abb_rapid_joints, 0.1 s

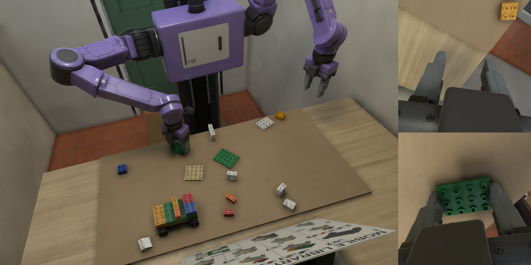R joints 117 55 42 133 -76 -72 141, 355 -199 24, 0 0 -100, -74 -68 0, 63. L joints 169 6 -12 126 8 -50 -69, 396 328 177, 0 0 -100, -95 -30 0, 48. Torso joints 699. Base. Camera 1011 -232 754, -69 13 -71, 28 96 -10
T_ROB_R: MoveAbsJ [116.5,54.7,42.3,133.0,-76.4,-72.1,141.0], vmax, fine, tool0;
T_ROB_R: g_MoveTo 62.8;
T_ROB_L: MoveAbsJ [169.3,6.2,-12.5,125.6,7.6,-49.9,-68.6], vmax, fine, tool0;
T_ROB_L: g_MoveTo 48.5;
Set_torso [698.7];
Set_base [0.0,0.0,0.0];

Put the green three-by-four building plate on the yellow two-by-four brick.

T_ROB_R: MoveAbsJ [120.1,55.5,42.7,133.9,-72.1,-74.3,140.7], vmax, fine, tool0;
T_ROB_R: g_MoveTo 52.8;
